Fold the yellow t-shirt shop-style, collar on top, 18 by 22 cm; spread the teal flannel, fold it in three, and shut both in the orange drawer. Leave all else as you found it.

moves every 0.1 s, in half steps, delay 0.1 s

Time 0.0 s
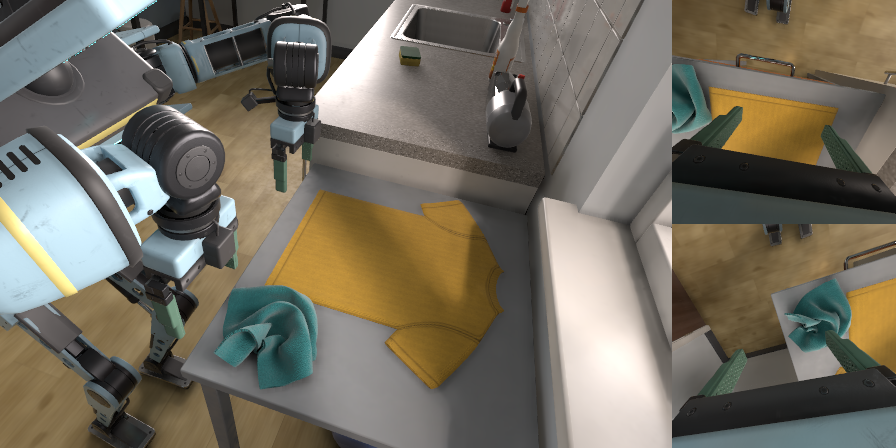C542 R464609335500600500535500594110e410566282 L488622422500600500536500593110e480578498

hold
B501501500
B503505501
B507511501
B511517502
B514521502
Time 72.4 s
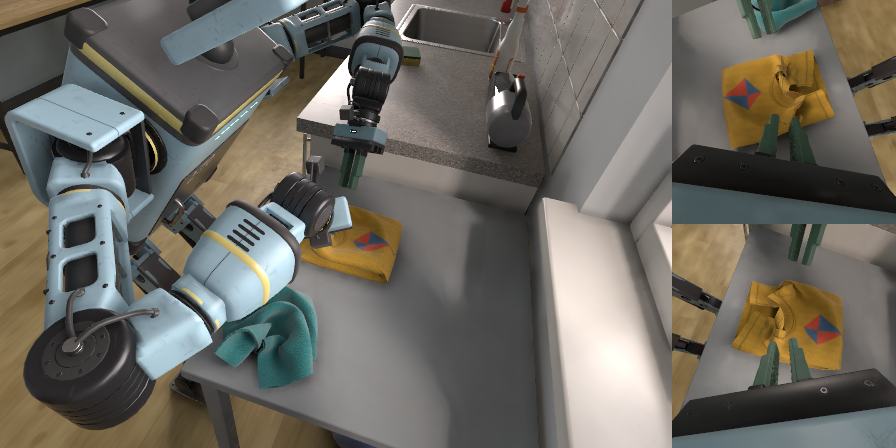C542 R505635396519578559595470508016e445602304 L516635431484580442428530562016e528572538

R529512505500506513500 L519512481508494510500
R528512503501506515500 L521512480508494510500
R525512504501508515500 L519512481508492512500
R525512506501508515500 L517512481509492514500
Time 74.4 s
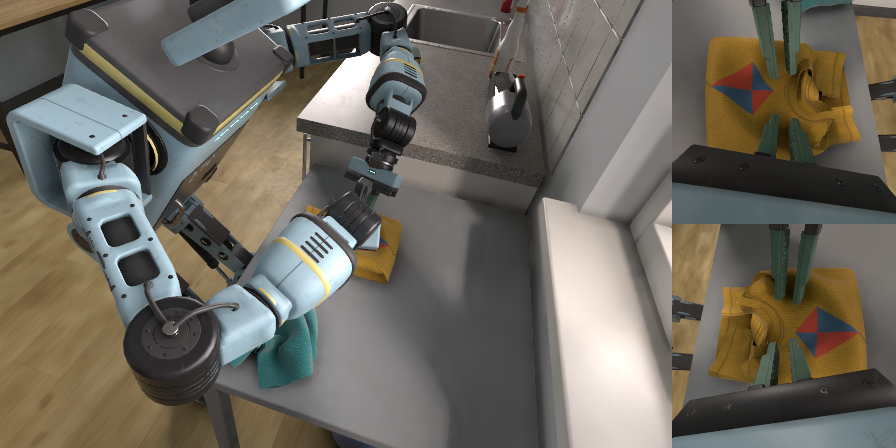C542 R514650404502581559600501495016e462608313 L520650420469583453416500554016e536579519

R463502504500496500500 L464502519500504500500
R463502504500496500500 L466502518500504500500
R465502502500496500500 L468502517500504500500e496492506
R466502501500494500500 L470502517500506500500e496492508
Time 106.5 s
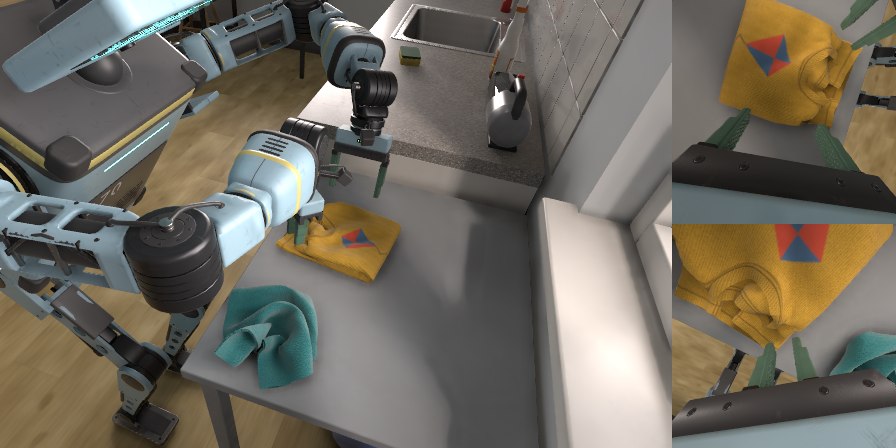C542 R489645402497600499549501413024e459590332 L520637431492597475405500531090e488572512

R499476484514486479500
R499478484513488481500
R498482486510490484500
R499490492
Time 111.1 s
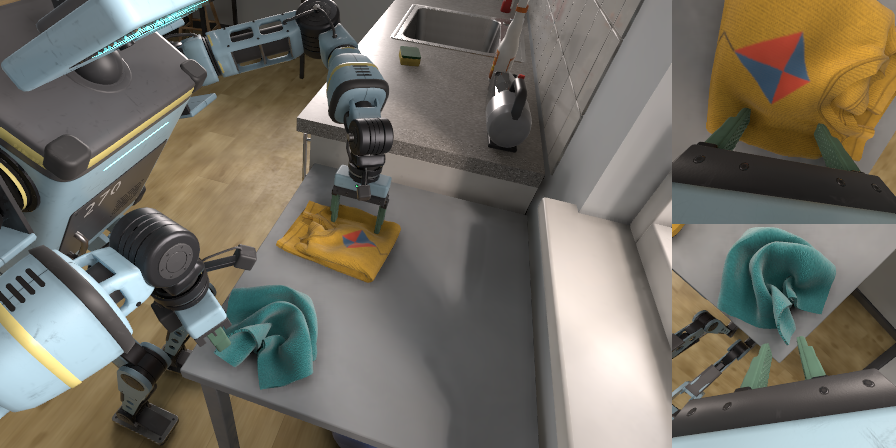C542 R464637338517598513562500422036e404593274 L522655422498600493405500531090e496574494

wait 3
L501506502
hold
L501506504
L502504506
L503504508
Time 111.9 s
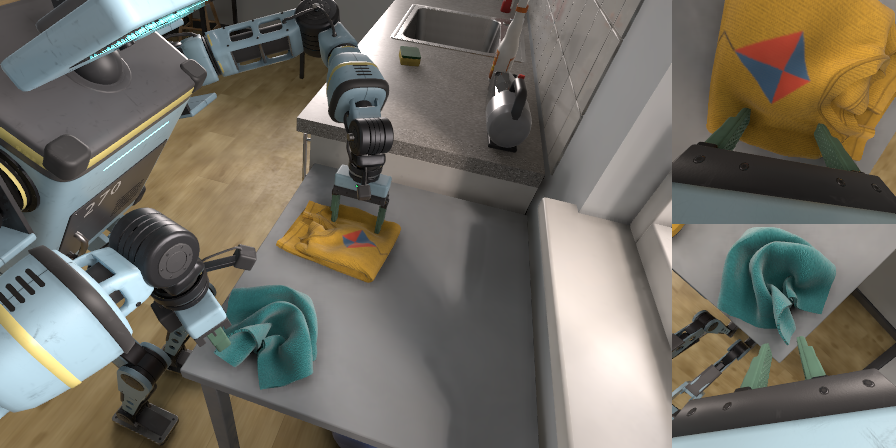C542 R464637338517598513562500422036e404593274 L522655423498600493405500531090e496573494

L503506509
L504506513503498501500
L503506516
L504504518
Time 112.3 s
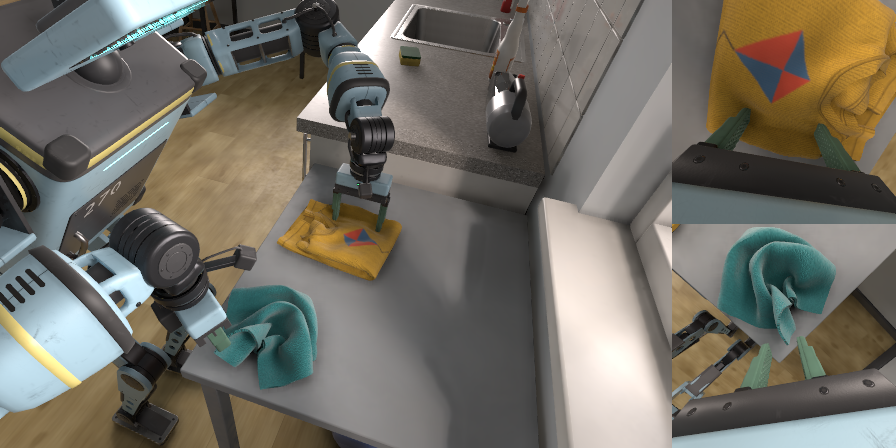C542 R464637338517598513562500422036e404593274 L523655424498600493405500531090e495574495

L506504519500498500500
L507506521
L508506523501498502500
L508506525503498501500
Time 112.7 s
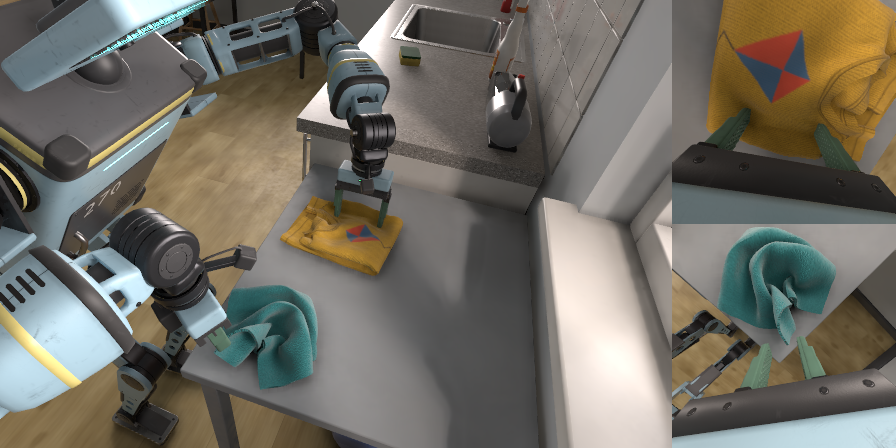C542 R464637338517598513562500422036e404593274 L524655428498600492405501530090e495574498

L509506527
L509504528501498502500
L510506530501498502500
L510506530
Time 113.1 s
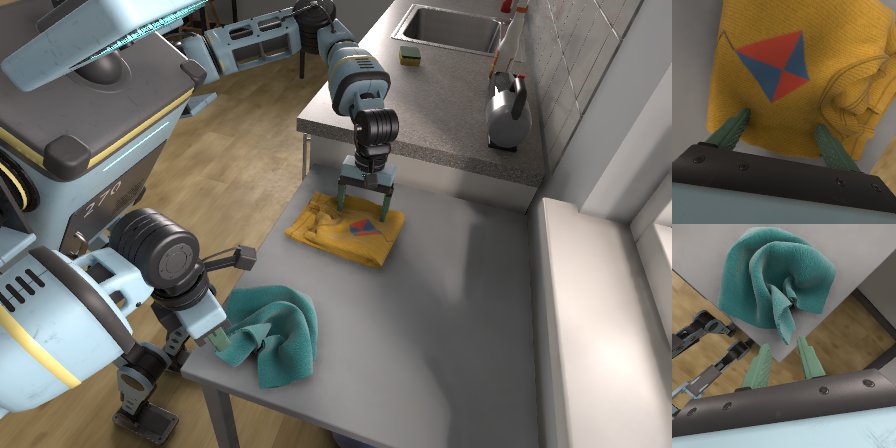C542 R464637338517598513562500422036e404593274 L526655433498600493404500529090e494575501

L510506530503498501500e495522525
L511506532503496501500
L511506534
L511504532
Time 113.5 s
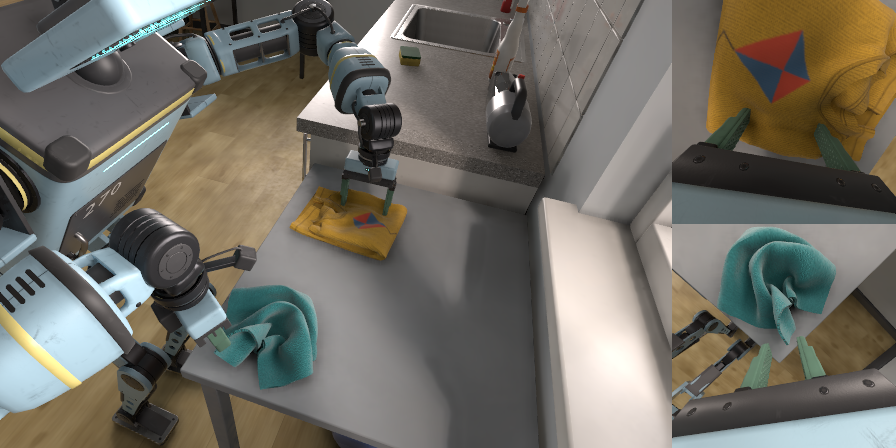C542 R464637338517598513562500422036e404594274 L528655438498600493404500527090e492578506

L510506530
L509506528500498500500
L509504527
L504496518
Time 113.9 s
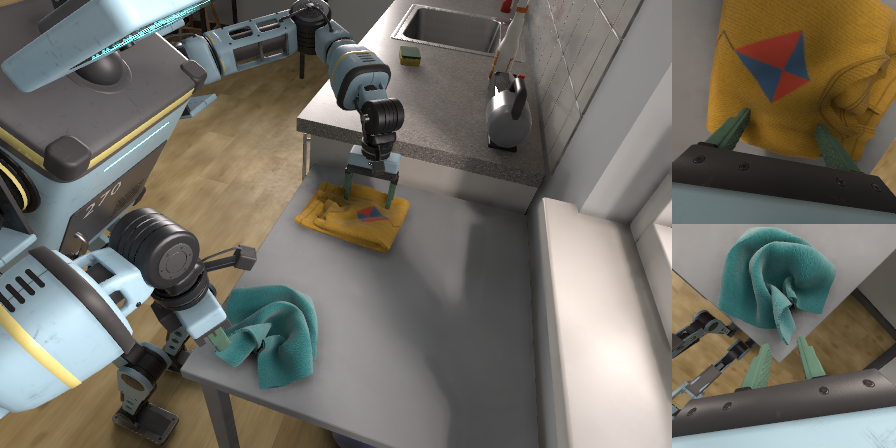C542 R464637338517598513562500422036e404594274 L530655444499600493404501527090e491579510

L503486508
L501476502
L500470500501500502497
L497470499500498500497
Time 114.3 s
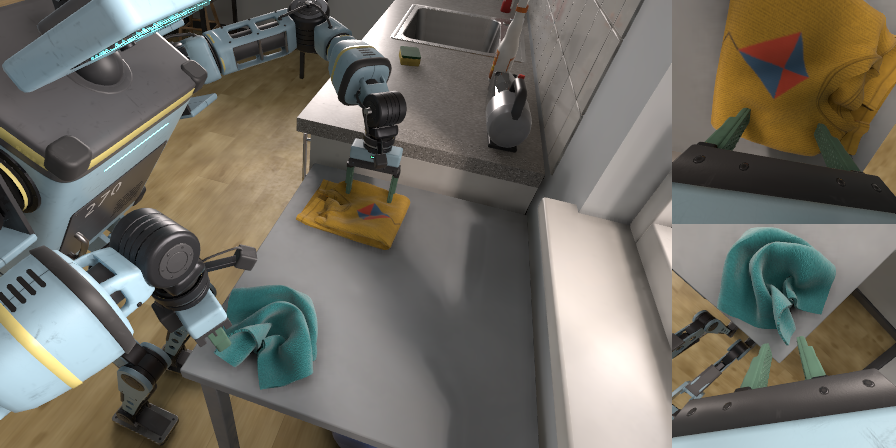C542 R464637338517598513562500422036e405594274 L531651446498600493404500526088e490578512

L497468497498496501492
L488466489496494501500e493482504
L478468478494492502493e493484504
L464470468492492503500e494484502
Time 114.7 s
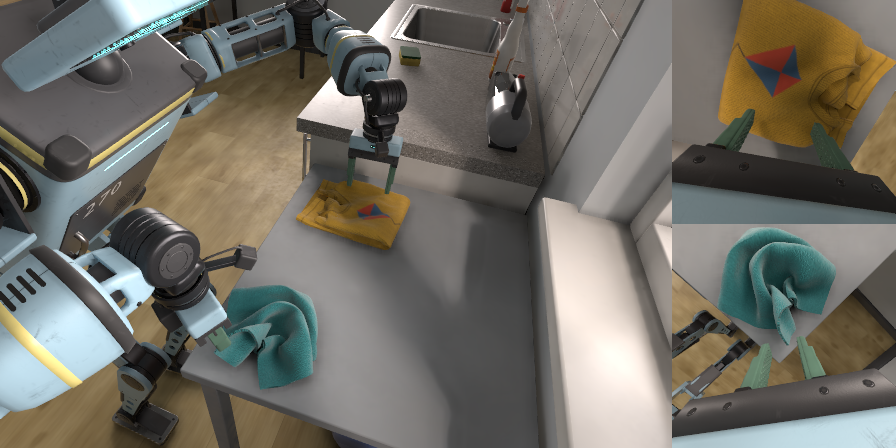C542 R464637338517598513562500422036e404593274 L529644444498600491403500523073e489575513

L455470460492492503493e496486499
L450470456494492500500e496480495
L446476452494494502495
L447478454494494502500e504498492
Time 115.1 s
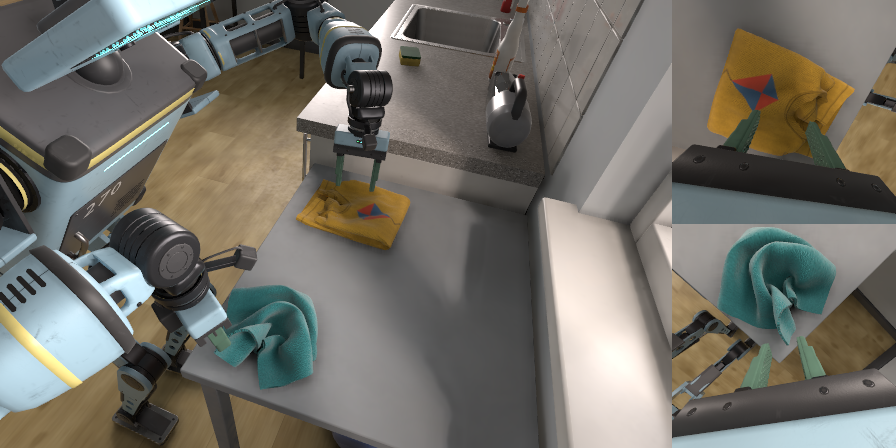C542 R464637338517598513562500422036e404593274 L519638436498599486401500517060e487572513

L453482459494494502500e504504494
L473490475e503504497
L491496492
L500500500
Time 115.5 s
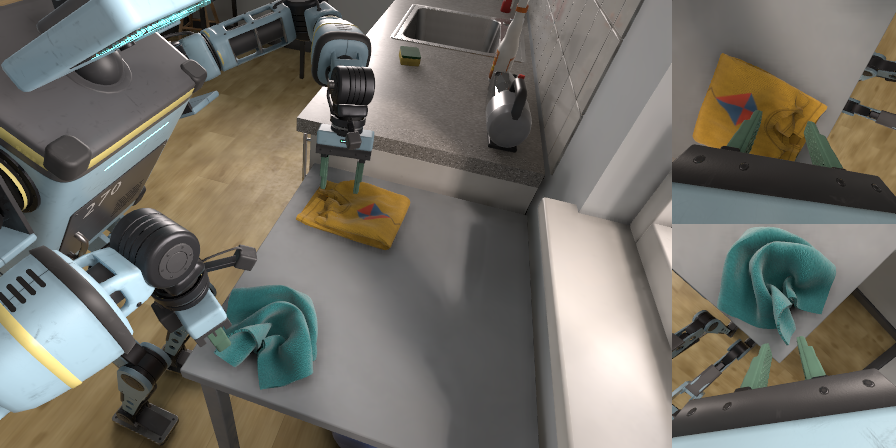C542 R464637338517598513562500422036e405594274 L511635429498598483401500514060e488571511

hold
L497500499
R495500497501500497500 L484500489498494501500
R489500493503500495497 L467500475497490499496
R489500491504500494500 L458500468496488499500
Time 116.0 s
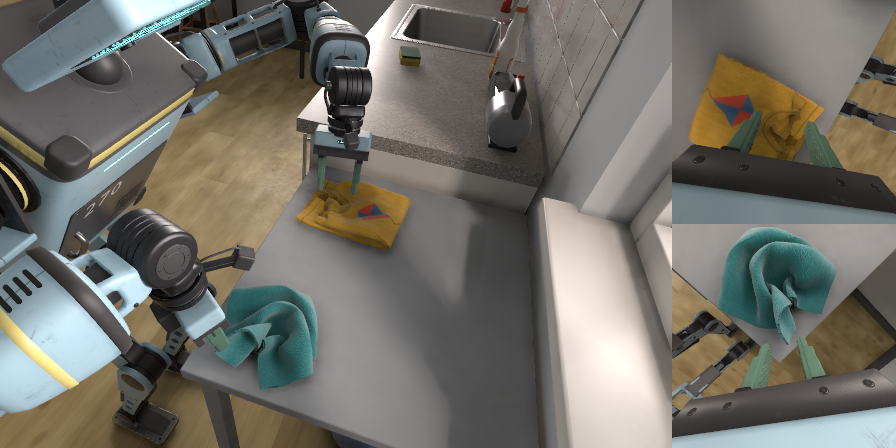C542 R464637338518597514562500422036e404594274 L509635427498598482401500511060e488571511

R489500491506500494500 L454500463496486499500
R489500493508500491500 L451500461496484499500
R489502493507502489500 L451500459496484499495e506482473
R489502493507502489500 L450500457494482500500e505478469
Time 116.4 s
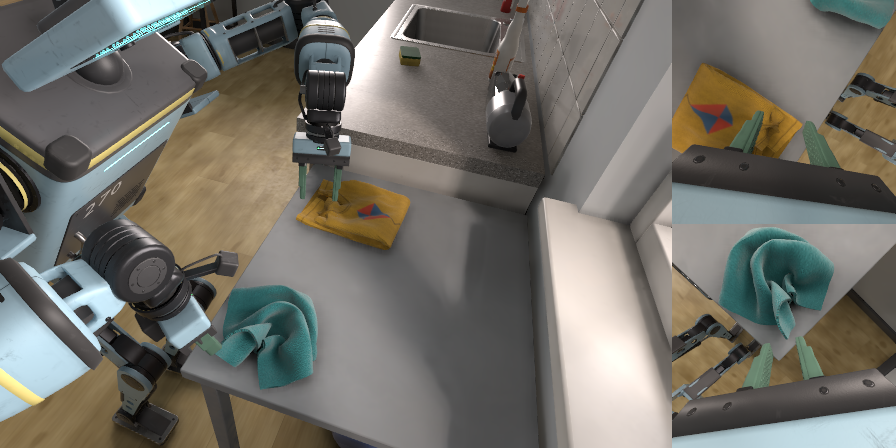C542 R461637336523596518562500422033e396595272 L499635419501598479400501501051e489569507

R492502494508502491500 L450500456494482500497
R494502496508502491500 L451500453494482500500
R494504496507502489500 L453500452496480499497
R494506496507500489500 L454502450494480500500
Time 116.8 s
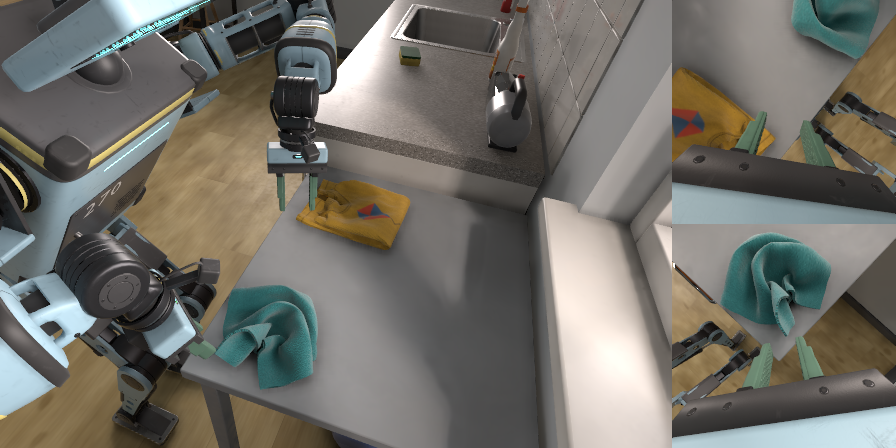C542 R460637335529593522561500421033e388596271 L490635411504597475401501489048e491565500

R497506497507500489500 L458502449494480500496
R497506499510502491500 L463502447494480500500
R497506499510502491497 L467502446494480500500
R499506498507502489500 L469504445494480500500
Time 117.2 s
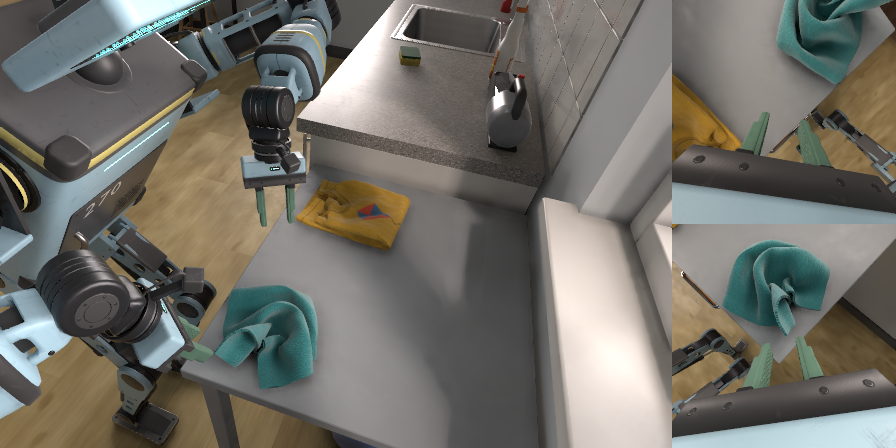C542 R459639335537588528560500420033e380597270 L480636398508596472404500472041e492561488

R500508500507502489500 L474508446496480499495
R501508502507502489500 L477514449495480497500
R503508501507502489500 L477522449495480497500
R502508499508500491500 L480530452496480499500
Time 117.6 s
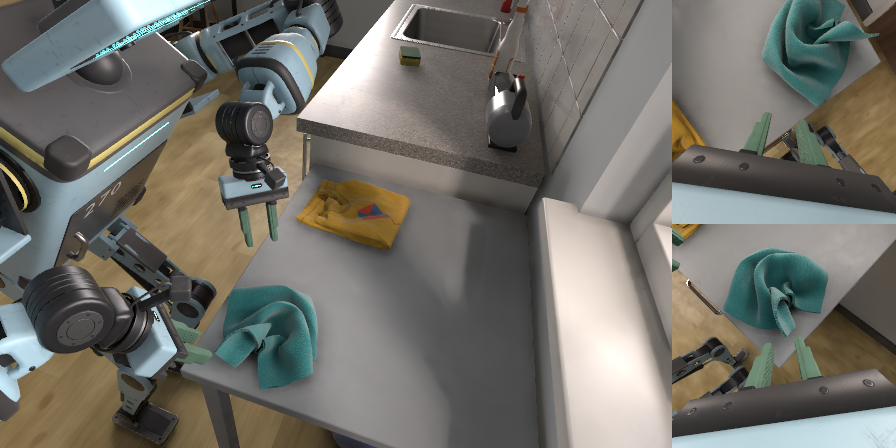C542 R459640335545584532559499419030e374597270 L474638387514594470409500458036e493559473

R502508499508500491500 L482534453496482499496
R503508501506502494500 L483536455497482497500e495510432
R506510504503502495500 L482536459497484497500e491510434
R513514508501500497500 L486534463497486497500e491514442
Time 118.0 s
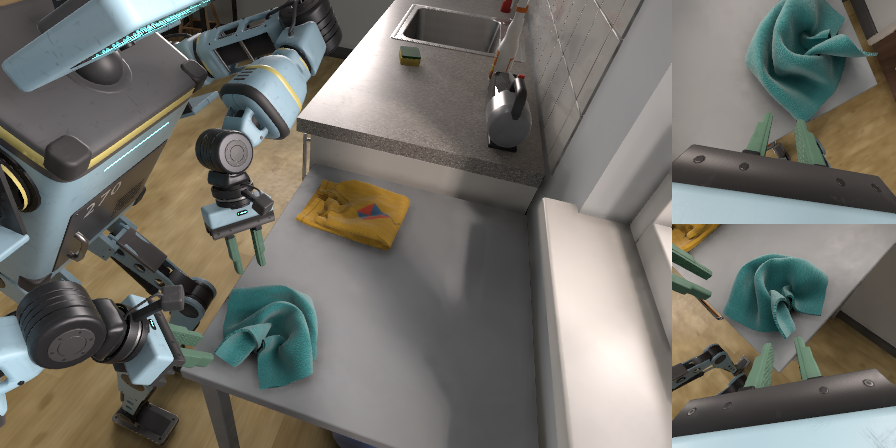C542 R460642335549579536558500419030e370598271 L470645377519593470416500446032e492561458

R516516510 L489530468497488499500e493518452
R511510507 L494518481498492501500
L498506494
R501498502
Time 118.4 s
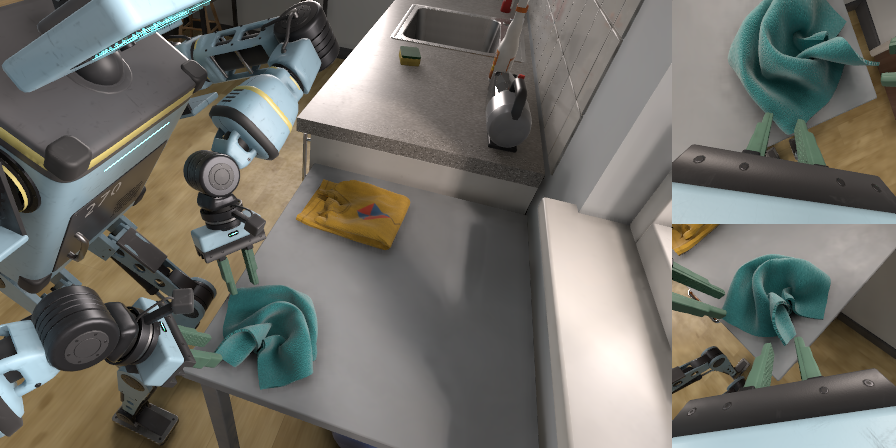C542 R462645337550579536559500419030e373599270 L468650371522593470420500440032e491564448

hold
hold
hold
R499500498
hold
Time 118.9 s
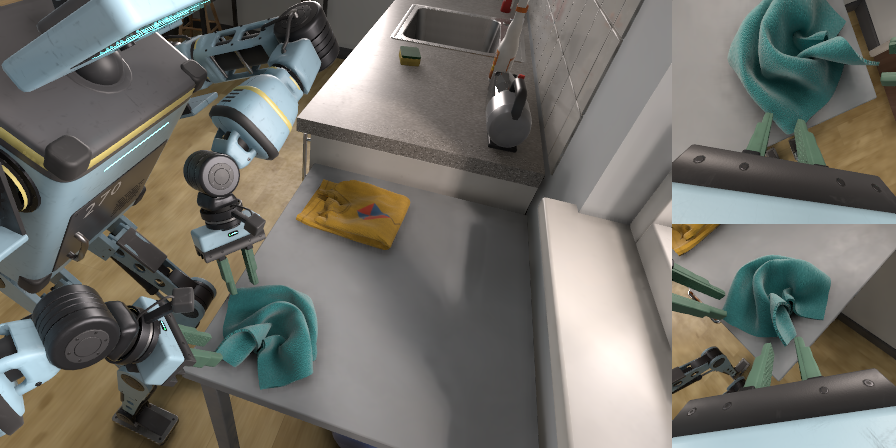C542 R462645337550579536559500419030e373599270 L468650371522593470420500440032e491565448

R499500498
hold
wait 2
R502504506500500500508 L499504498
R501508510 L499508498
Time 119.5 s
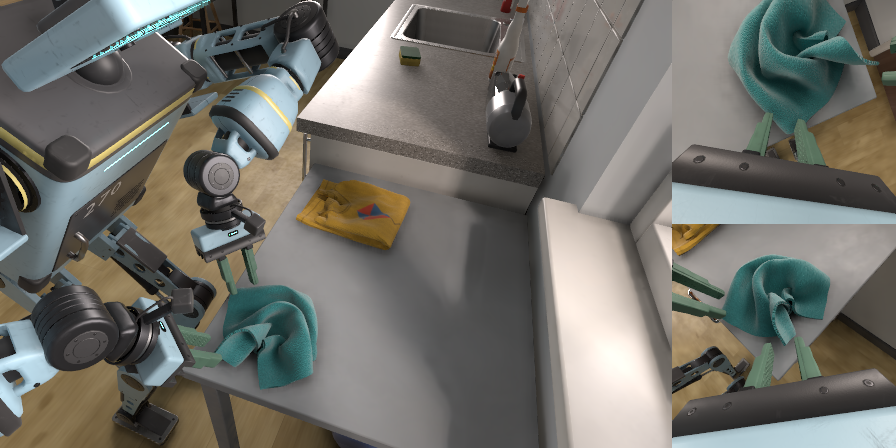C542 R462645336550579536559500419030e373599270 L468650371522593470420500440032e491565448

R504510513 L501510497
R506510513 L501512497
R510512511 L499514496500500500497
R512514511 L499512496
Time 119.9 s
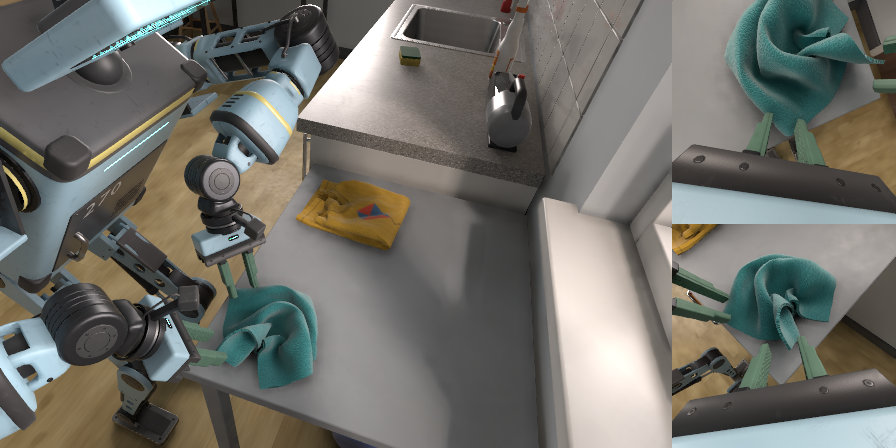C542 R463647339550579536559500419038e376600270 L468653371522593470420500440030e491566447

R514512510 L501512496
R516510510e523498499 L501512497
R516510505e524500503 L501512497
R516508503e520504502 L499510498
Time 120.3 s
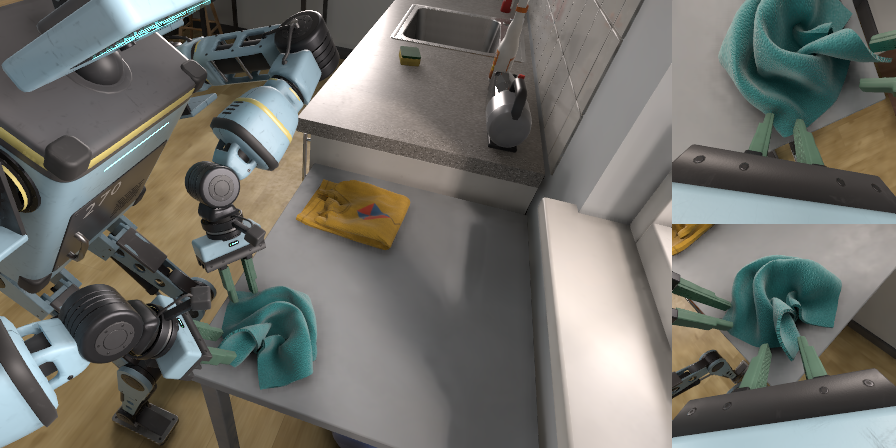C542 R466649341550579536559500419038e381601270 L468655370522593470420500440029e491568445

R509506501 L499508498
hold
hold
R502500499500500500494 L500506500500500500494
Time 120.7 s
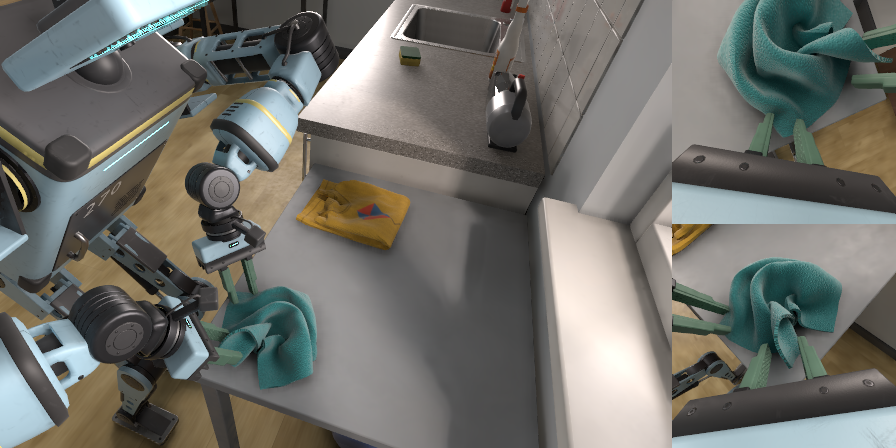C542 R468650342550579536559500419038e383602270 L468656370522593470420500440029e491568445

hold
hold
R500500500 L500506500
R500500500500500500493 L500506500502500499496
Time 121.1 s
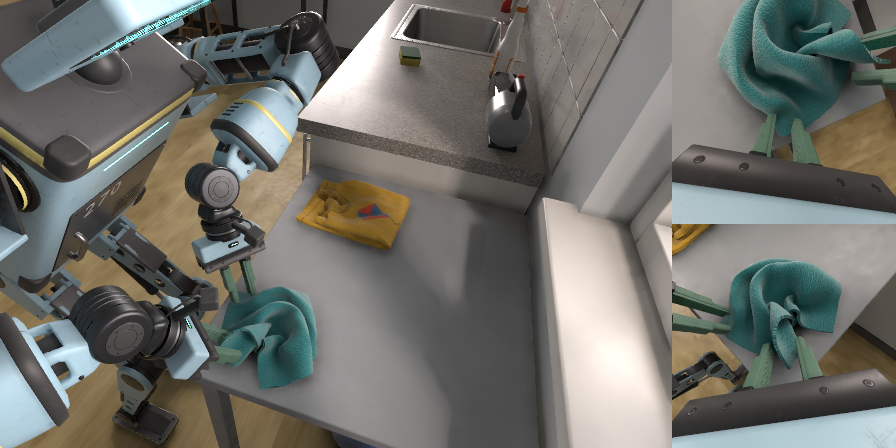C542 R468650342550579536559500419032e384602270 L468656370522593469420499440023e491568445

hold
hold
R500500500500500500494 L501506502500500500494
hold
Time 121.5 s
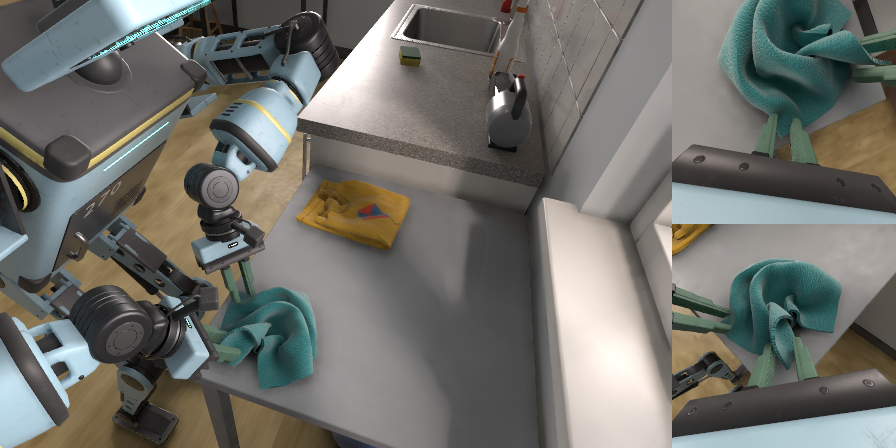C542 R468650342550579536559500419025e384602270 L468656370522593470420500440019e491568445

hold
hold
R500500500500500500492 L500506500502500499496
hold
hold
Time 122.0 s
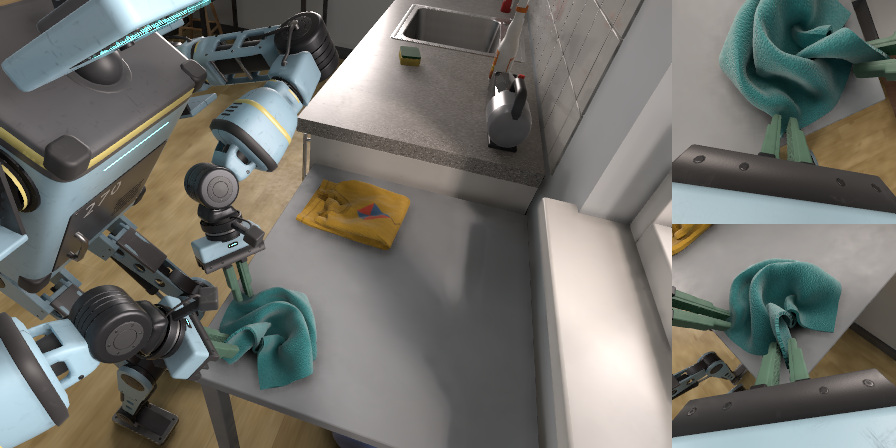C542 R468650342550579536559500419011e383602270 L468656370523593470420500440010e491568445

L501506502501500502500
R500500500500500500497 L501506502501500502497
R500500500500500500504
hold
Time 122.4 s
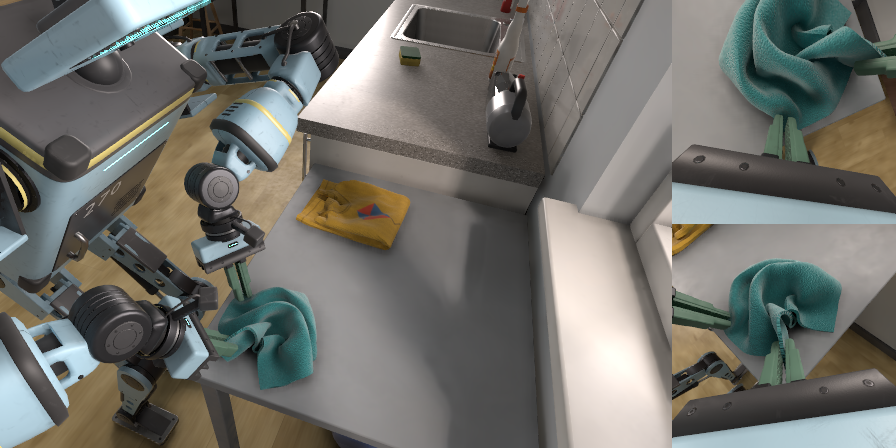C542 R468650342550579536559500419006e383602270 L468656370522593470420500440006e491568445

hold
R502502499500500500495
hold
hold
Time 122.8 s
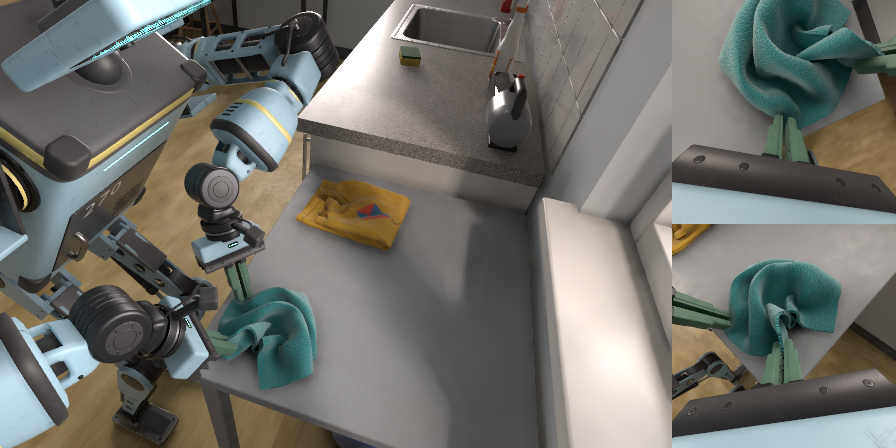C542 R468650342550579536559500419003e383602270 L468656370522593470420500440006e491568445

R500500500
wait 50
R504488499503502501500 L503494503500500500500
R506474498505504503500 L508480506499502498500
R508466497506506504500 L511468507497502499495e498478520
R510464499506506504500 L511462507497502499500e497472524
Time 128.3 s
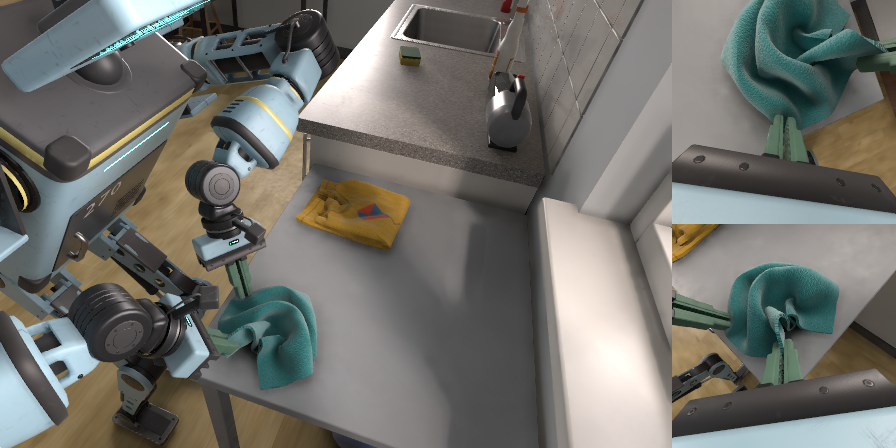C542 R469647341550579537557502418003e384601270 L469654370522593469419500441005e492567446

R512462498508506506500 L511458507497504499500e495472525
R512460498508508506500 L513458508497504497500
R514458498508508506500 L518456509497504497500
R514456498510508505500 L520454508497504499500
